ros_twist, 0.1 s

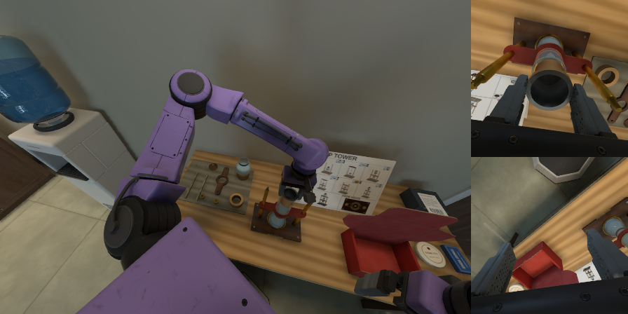R 281 -159 414, 0 0 -100, 0 100 0, 94. L 451 103 282, 0 0 -100, -50 87 0, 57. Base. Head 43 48. Camera 108 54 792, 49 46 -74, 68 -73 0

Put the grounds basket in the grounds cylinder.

right_twist: {linear: {x: 0.000, y: 0.000, z: 0.000}, angular: {x: 0.00, y: 0.00, z: 0.00}}
right_gripper: {position: 0.094}
left_twist: {linear: {x: -0.001, y: -0.004, z: -0.097}, angular: {x: 0.00, y: 0.00, z: 0.00}}
left_gripper: {position: 0.051}
cmd_vel: {linear: {x: 0.000, y: 0.000}, angular: {z: 0.00}}
head: {pan: 0.00, tilt: 0.00}
